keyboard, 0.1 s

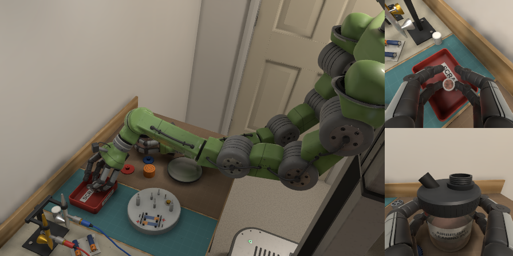R -95 777 946, -92 12 38, 38 0 93, 73, tips 18 -44 146, 18 45 147, -18 46 146, -18 -44 146. L -219 779 693, -52 78 -33, -54 0 84, 19, tips 18 18 147, 18 -17 146, -18 -18 147, -18 19 147. Base. Camera 828, 7 60 80, 99 -12 0

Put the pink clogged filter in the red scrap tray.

R> x15
